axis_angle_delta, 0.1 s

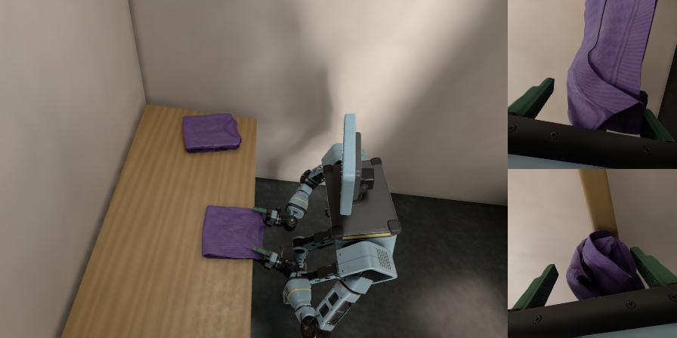R 446 -119 12, 98 -18 -3, -3 2 -100, 104. L 443 93 1, 94 -34 -5, -4 1 -100, 104. Base. Camera 649 638 1436, -11 -60 -80, -99 -3 16

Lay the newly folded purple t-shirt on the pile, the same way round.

right position: -0.3 0.0 0.5
left position: -0.4 0.2 0.9; rotation: -0.12 -0.99 -0.05 0.1
base: 0.0 0.0 0.0
